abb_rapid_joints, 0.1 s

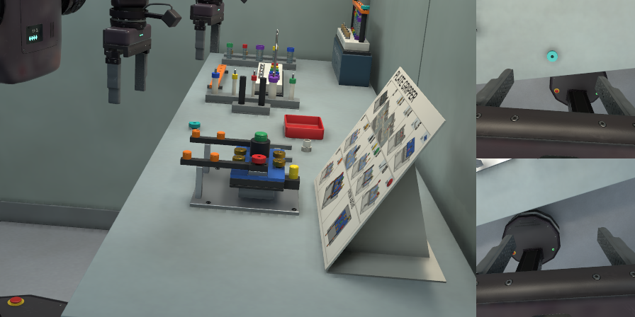R joints 141 45 -128 106 -84 33 141, 457 -252 210, 0 -1 -100, 0 -100 1, 110. L joints 143 42 -130 106 -80 35 143, 458 247 208, 0 0 -100, 0 -100 0, 110. Torso joints 678. Base. Camera 977 -1473 525, -23 92 -32, 96 26 6
T_ROB_R: MoveAbsJ [141.3,45.1,-127.6,105.5,-83.7,32.9,140.6], vmax, fine, tool0;
T_ROB_R: g_MoveTo 110.0;
T_ROB_L: MoveAbsJ [143.3,42.0,-130.4,106.1,-79.7,35.2,143.3], vmax, fine, tool0;
T_ROB_L: g_MoveTo 110.0;
Set_torso [678.5];
Set_base [0.0,0.0,0.0];

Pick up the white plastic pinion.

T_ROB_R: MoveAbsJ [141.2,45.2,-127.6,105.4,-83.6,32.9,140.6], vmax, fine, tool0;
T_ROB_L: MoveAbsJ [143.2,41.9,-130.4,106.0,-79.7,35.3,143.4], vmax, fine, tool0;
Set_base [32.7,-32.9,1.4];
